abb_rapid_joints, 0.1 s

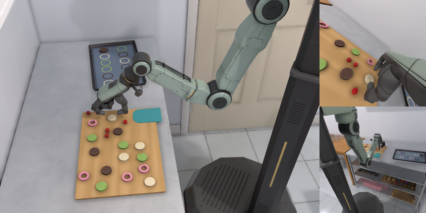R joints -32 12 114 0 -87 0, 537 304 834, 2 1 -100, 85 52 2, 28, tips 22 24 129, 22 89 130, 8 53 90, -14 49 80. Torso joints 571. Base. Camera -112 1126 1796, 35 -66 -67, -89 -46 0
MoveAbsJ [-31.7,11.7,113.5,-0.3,-86.8,0.3], vmax, fine, tool0;
g_MoveTo 27.6;
Set_thumb [21.9,24.1,128.7];
Set_index [22.2,88.7,130.1];
Set_middle [8.1,52.8,89.7];
Set_ring [-13.6,48.8,79.7];
Set_torso [571.2];
Set_base [0.0,0.0,0.0];

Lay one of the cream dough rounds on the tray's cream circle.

MoveAbsJ [-31.7,11.4,113.1,-0.2,-86.1,0.3], vmax, fine, tool0;
Set_thumb [22.0,23.8,128.7];
Set_index [22.2,88.7,130.0];
Set_middle [8.1,52.8,89.8];
Set_ring [-13.6,48.7,79.8];
